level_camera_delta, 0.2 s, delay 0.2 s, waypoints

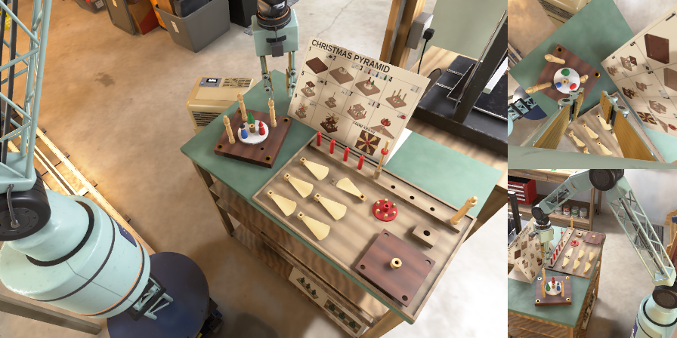R -6 679 791, 0 100 2, 100 0 5, 44. Base. Camera 903, -11 81 58, 99 13 0

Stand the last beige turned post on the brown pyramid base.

R580490430498499500500 B500500500
